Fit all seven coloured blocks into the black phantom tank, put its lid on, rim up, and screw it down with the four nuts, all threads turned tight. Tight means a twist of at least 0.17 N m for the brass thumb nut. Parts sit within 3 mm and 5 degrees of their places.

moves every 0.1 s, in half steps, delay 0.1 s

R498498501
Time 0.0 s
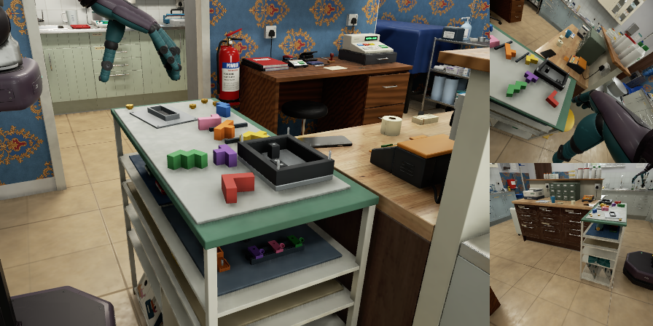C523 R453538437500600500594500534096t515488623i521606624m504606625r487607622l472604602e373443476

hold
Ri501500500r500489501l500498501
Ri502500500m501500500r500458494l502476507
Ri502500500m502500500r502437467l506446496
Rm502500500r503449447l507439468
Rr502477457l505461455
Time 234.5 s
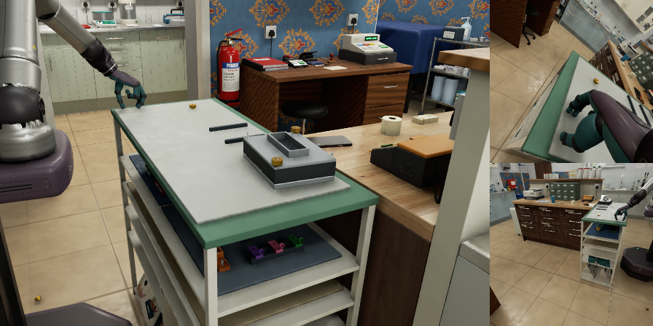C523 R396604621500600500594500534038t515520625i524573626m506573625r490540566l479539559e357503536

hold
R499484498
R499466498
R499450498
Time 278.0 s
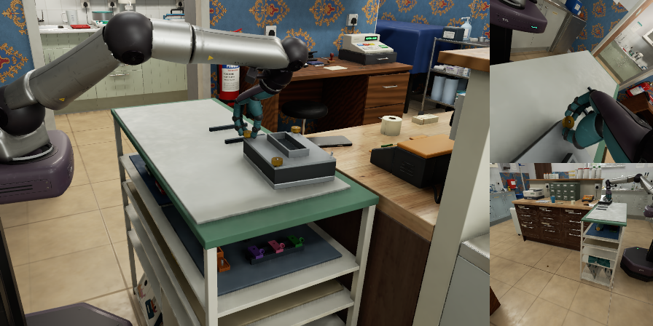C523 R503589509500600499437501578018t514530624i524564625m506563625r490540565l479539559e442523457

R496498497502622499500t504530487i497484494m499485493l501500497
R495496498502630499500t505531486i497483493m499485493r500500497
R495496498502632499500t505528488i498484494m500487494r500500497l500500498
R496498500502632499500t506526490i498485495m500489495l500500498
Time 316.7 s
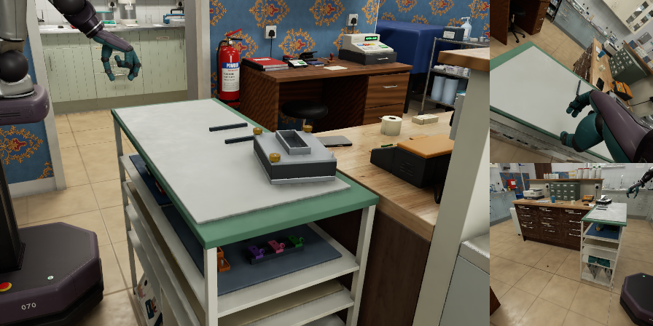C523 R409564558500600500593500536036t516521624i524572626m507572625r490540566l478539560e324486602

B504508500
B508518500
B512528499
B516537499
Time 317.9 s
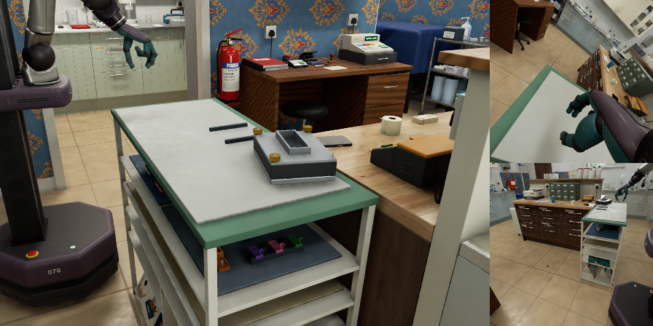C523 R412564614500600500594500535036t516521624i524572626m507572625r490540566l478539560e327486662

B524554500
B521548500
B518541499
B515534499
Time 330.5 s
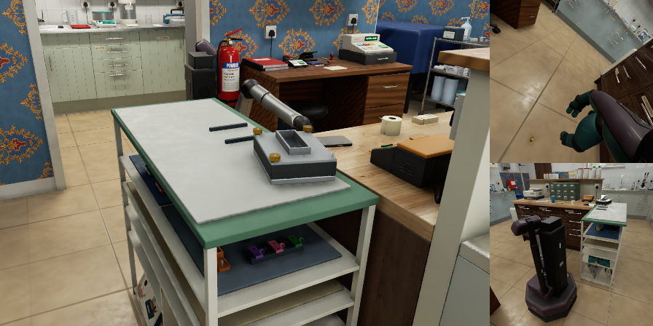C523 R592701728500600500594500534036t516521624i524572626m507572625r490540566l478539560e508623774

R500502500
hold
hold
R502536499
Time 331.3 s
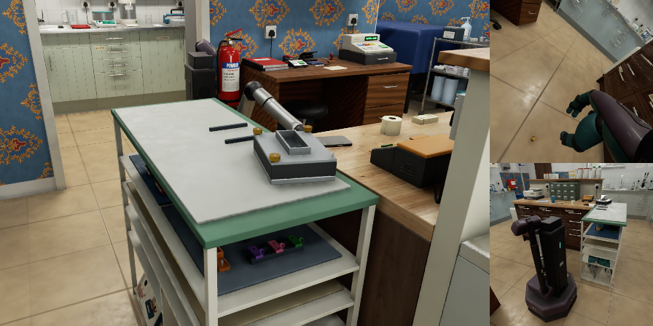C523 R593718727500600500594500535036t516521624i524572626m507572625r490540566l478539560e514626769

R507640492500496500500
R507640492
R507640492499496498500
R505640493
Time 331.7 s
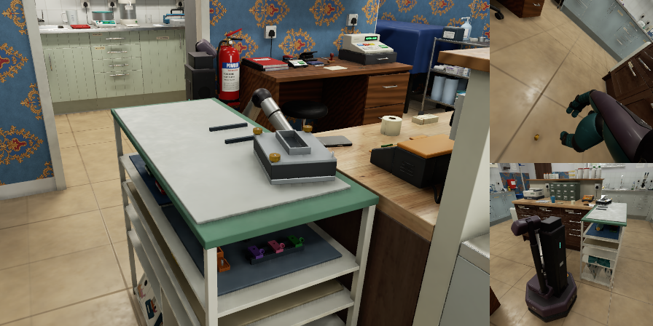C523 R595743725500600501593500538036t516521624i524572626m507572625r490540566l478539560e524634759

R505638493499496498500e559568440
R505638493
R508638493498496501500
R507638492
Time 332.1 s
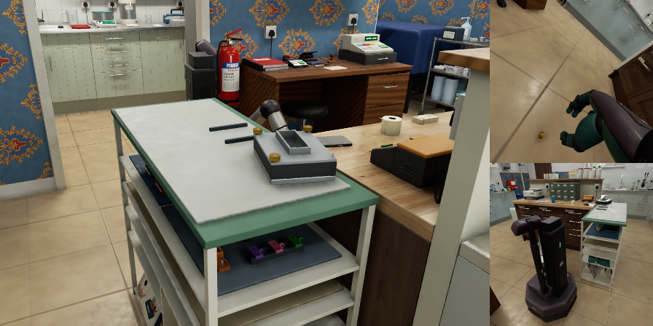C523 R596768724500600500592500539036t516521624i524572626m507572625r490540566l478539560e534647748

R508636493499496498500
R505620493
R504598495499498498500
R504558498
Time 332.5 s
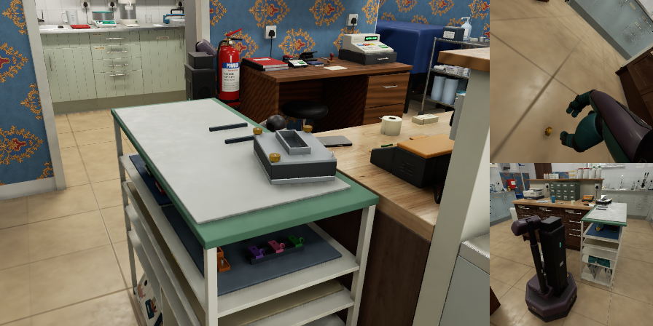C523 R597790723500600500591500541036t516521624i524572626m507572625r490540566l478539560e540663738

R502526499
hold
hold
R500498500
hold
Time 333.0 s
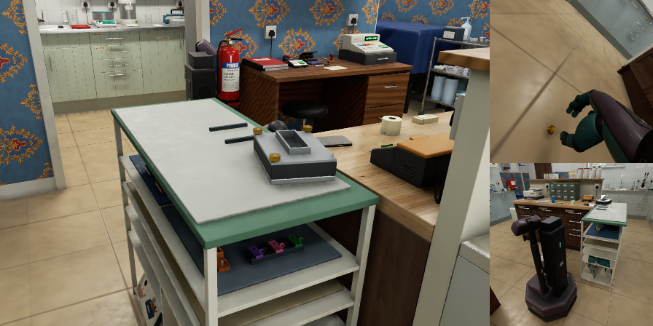C523 R598793723500600500591500541036t516521624i524572626m507572625r490540566l478539560e541665737

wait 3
R500496500
hold
hold
R500498500
hold
hold
Rt499499500i500502500m500499499
Rt499492501i498510501m499491495
Rt500481501i496522501m498476477
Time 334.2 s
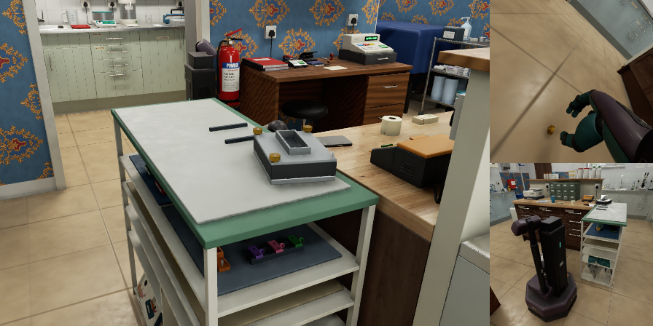C523 R598793723500600500591500541038t515519625i523576626m506570624r490540566l478539560e541665737

Rt500472499i494527499m499475462
Rt500475498i494522497m502483459
Rt500484497i495512497m502494476
Rm500499488
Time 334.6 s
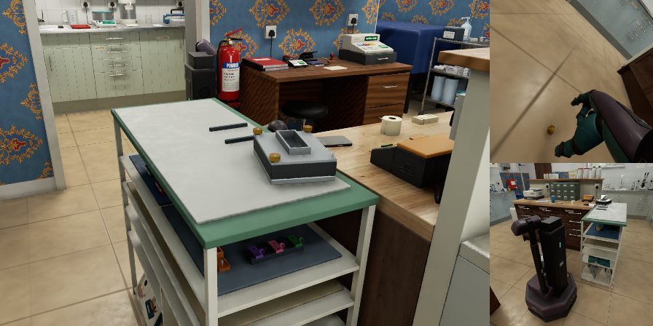C523 R598793723500600500591500541068t515491624i517603625m506544582r490540566l478539560e541665737

Rm500500495
Rt500499500
R501508497506498503500t500517502i500489502
R503526494521498509500
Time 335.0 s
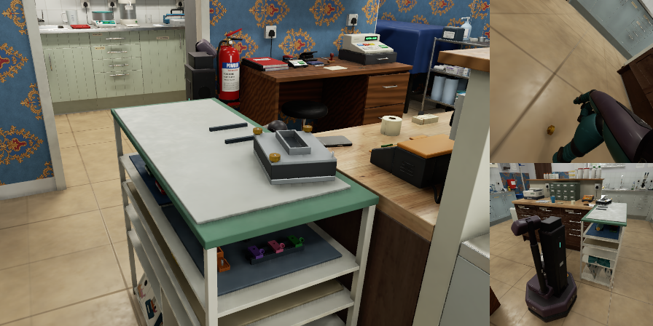C523 R598793723500600500591500541072t515488623i515605624m506544575r490540566l478539560e541666737

R507546492534498516500i500487501
R506556490541498521500t500508500i500489500
R506560490544496522500t500510499i500490499
R506562490544496522500t500511500i500490500
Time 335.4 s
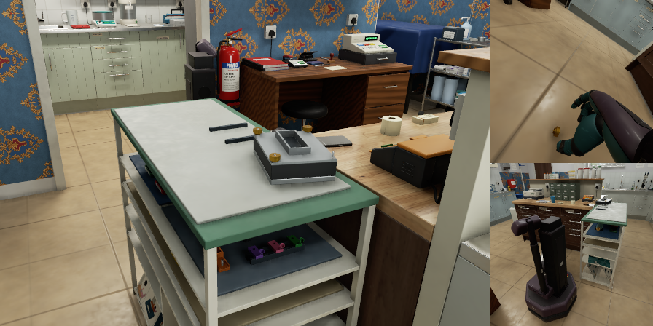C523 R599801722490598520590500543044t515507625i515588626m506544575r490540566l478539560e547682733

R506560490541498521500t500510500i500489500
R505556493538498520500t501509499i501488499m500500499r500500499l501500499
R503542494530498513500t500501500i500496500m500500499r500500501l501500500
R500524496518500508500t500504499i500493499r500500501
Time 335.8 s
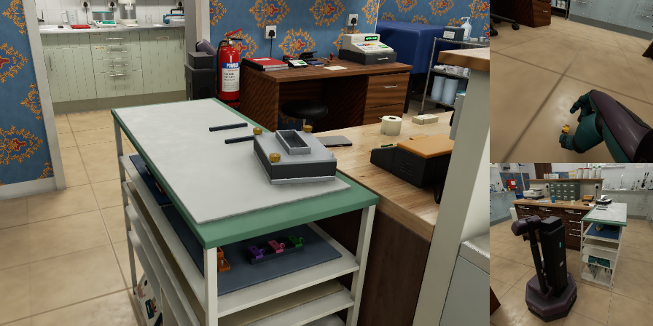C523 R599811721478588543589501545025t515519624i516574625m506544574r490540565l479539559e547706729

R499508498t501519496i502480496m500500498r500500498l500501498
Rt500499500i500502500m500500501r500500499l500501500
Ri499508501m500500501r500500501
Rr500500501l500500501
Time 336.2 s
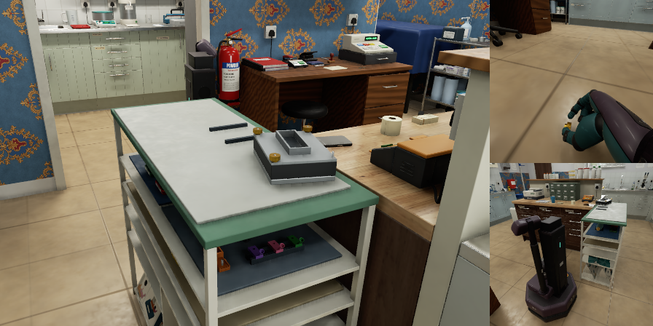C523 R599813721476584548590500545014t516526623i516567624m506544573r490540565l479540559e547709728

Rr500500501
Rt500499500
hold
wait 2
R503510501499488498500
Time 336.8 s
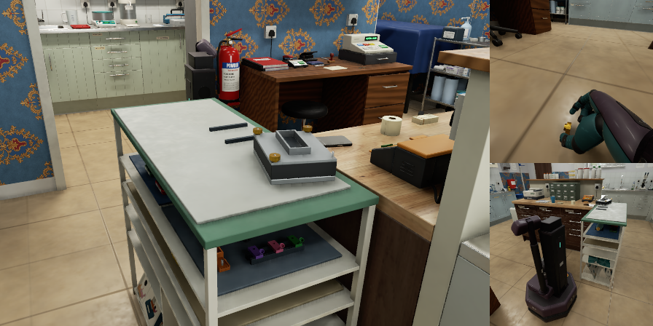C523 R599813721476585548589500545026t515518624i515575625m506544574r490540566l479540560e547709728

R503520501499480498500
R503528501499480498500
R501526502500488500500
R501524502
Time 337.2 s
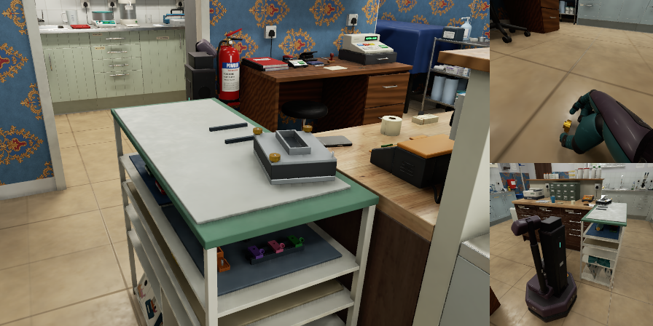C523 R599817721472585545585500553026t515518624i515575625m506544574r490540566l479540560e546718729

R501522502
R500514500
hold
hold
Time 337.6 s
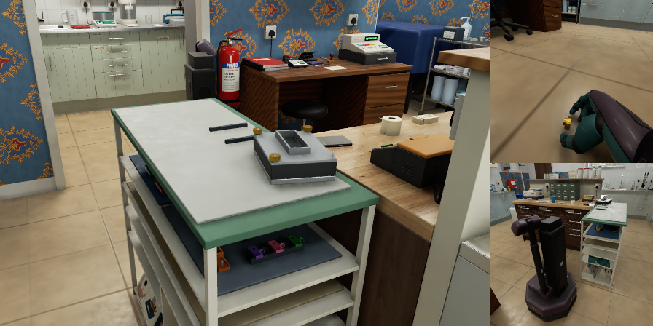C523 R599820721471585545584500554026t515518624i515575625m506544574r490540566l479540560e546722729

Rt500506500i500495500
Rt500512500i500489500
Rt500512500i500488500
Rt500502500i500497500
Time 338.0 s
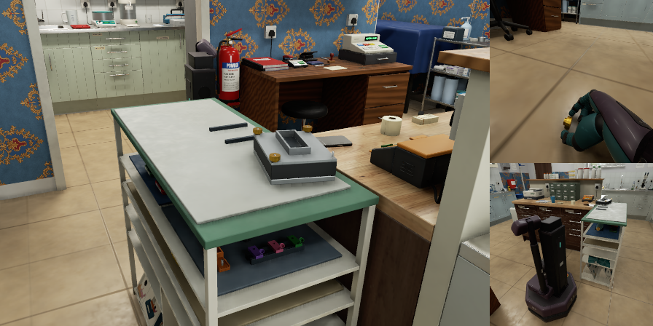C523 R599820721471585545584500554012t515528624i515566625m506544574r490540566l479540560e546722729

Rt501510497i502490497m500500498r500500498l500500498
Rt502520493i503481493m500500497r500500497
Rt503528490i505474490m500500497l501500497
Rm500500497r500500497
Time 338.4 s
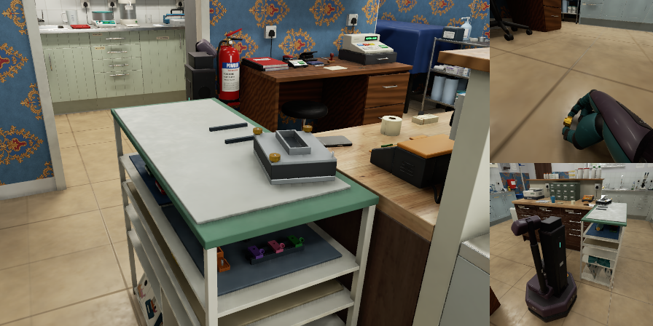C523 R599820721471585545584500554008t515531623i520564625m506544571r490540564l479540557e546722729

Rt503525491i500475489m500500497r500500497l501501498
Rt509523491i490477489m500500497r500500497l500500498
Rt515521492i491476489m500500497r500500497l500500498
Rt516522491i497475489m500500497l500500498
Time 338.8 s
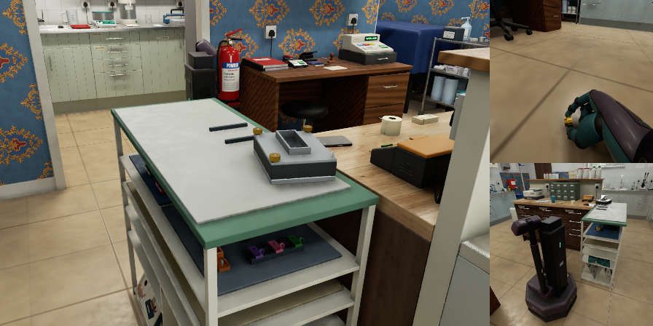C523 R599820721471585545584500554008t513530624i517563625m506544567r490540560l479540554e546722729

Rt514523491i500479491m500500497r500501497l500501498
Rt505519493i503484494m500500497l500501498
Rt497515495i501487496l500501498
Rt495512497i501489497m500501498r500501498
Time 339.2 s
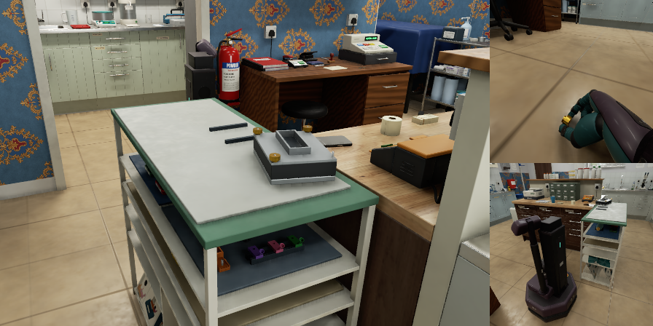C523 R599820721471585545584500554008t523531624i515564625m506544564r490541558l478541552e546722729

Rt494509497i501490497l500501499
Rt497508498r499501499
Rt499508498i501491498r499502499
Rt500508498i501492498
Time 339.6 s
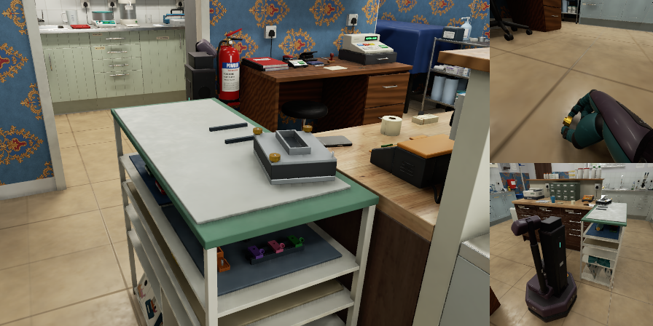C523 R599820721471585545584500554010t518530624i515564625m506545563r490542556l478542551e546722729

Rt500508498
hold
R500496500t499507498
R500490500i501493498
R500482500499500498500
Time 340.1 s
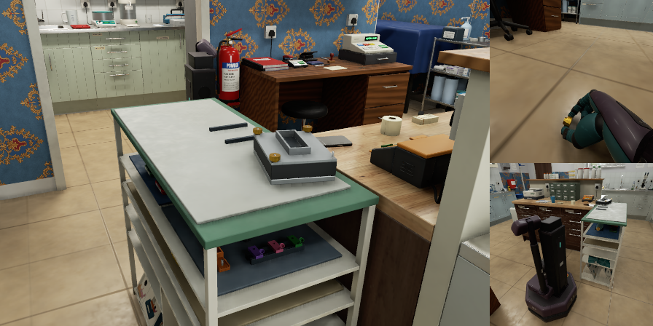C523 R599820721471585545584500554010t517530624i515564625m506545563r490543556l478542551e546722729

R500474500495500496500
R501470502490502494500e516432507
R499466503480504488500
R497464504471504484500
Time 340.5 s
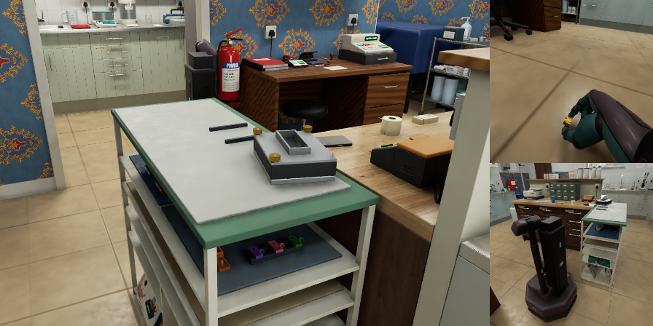C523 R599816721474587542585500553010t516530624i515564625m506545563r490543556l478542551e548711730

R494462506464504481500
R495462507463506479500
R493462508462506477500
R493462508462506477500e484400513
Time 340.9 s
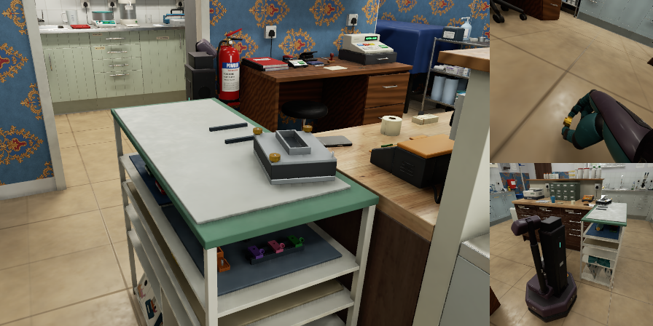C523 R599811721486596523586500550010t516530624i515564625m506545563r490543556l478542551e548690732

R493464508463506479500
R495468507467506482500
R495478503477504487500
Rt499506498
